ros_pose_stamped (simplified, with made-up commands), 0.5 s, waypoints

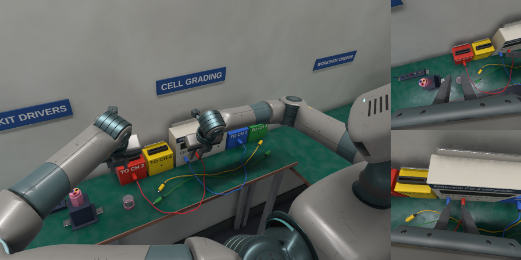R 622 68 80, 44 -3 -90, -8 -100 -1, 29. L 557 375 210, 47 -5 -88, -10 -99 0, 29. Camera -83 455 820, 70 -38 -61, -46 -89 3
right_pose: {position: {x: 0.6222, y: 0.0685, z: 0.0802}, orientation: {x: 0.973, y: -0.041, z: 0.226, w: 0.006}}
right_gripper: {position: 0.0293}
left_pose: {position: {x: 0.5567, y: 0.3749, z: 0.2100}, orientation: {x: 0.969, y: -0.049, z: 0.241, w: 0.014}}
left_gripper: {position: 0.0286}

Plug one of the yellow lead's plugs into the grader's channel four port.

right_pose: {position: {x: 0.6127, y: -0.0833, z: 0.0874}, orientation: {x: 0.935, y: -0.265, z: 0.225, w: 0.066}}
right_gripper: {position: 0.0263}
left_pose: {position: {x: 0.5567, y: 0.3746, z: 0.2100}, orientation: {x: 0.969, y: -0.049, z: 0.240, w: 0.013}}
